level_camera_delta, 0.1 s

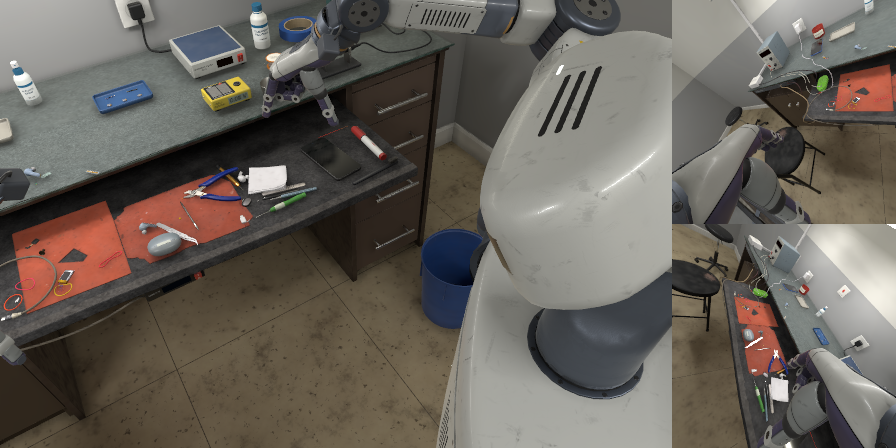R -84 473 712, 0 100 0, -96 0 27, 72, tips 15 -12 123, 15 105 124, 6 43 74, -10 40 67, -22 39 60. L -413 454 281, 0 100 0, 96 0 -27, 96, tips 15 12 123, 21 -106 124, 4 -106 125, -13 -107 122, -28 -104 102. Base. Camera 1503, -3 72 69, 100 5 0

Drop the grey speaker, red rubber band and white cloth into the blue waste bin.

R500500500500500500501t500500500i500500500m500500500r500500500l500500499 L500500500 B500500500
